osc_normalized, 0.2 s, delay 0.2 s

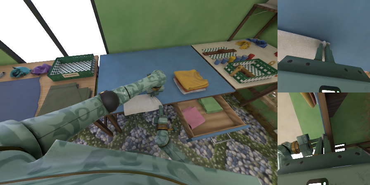R 443 -94 787, 100 9 -1, -1 0 -100, 4. L 532 -31 800, 13 4 -99, 34 -94 1, 9. Base. Head 9 54. Camera 135 11 1370, 58 9 -81, 15 -99 0

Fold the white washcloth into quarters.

[0.000, 0.039, 0.079, -0.153, -0.054, 0.011, 1.00, -0.004, 0.024, 0.061, -0.062, 0.041, -0.006, 0.88, 0.000, 0.000, 0.000, 0.000, 0.000]
